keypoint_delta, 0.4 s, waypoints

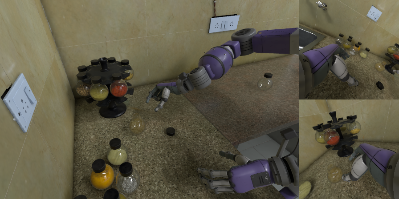R -4 424 582, -61 70 -37, -52 0 86, 37, tips 15 11 124, 15 82 125, 6 44 74, -10 40 66. L 168 433 296, -51 51 69, 80 0 60, 86, tips 15 4 124, 21 -97 126, 4 -98 125, -12 -98 122. Camera 534, -2 56 83, 100 4 0

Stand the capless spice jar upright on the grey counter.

R499505499500500501500500501t500500500i500500500m500499500r500500500 L499506500501498503495498496t500500500i500500499m500500500r500500500
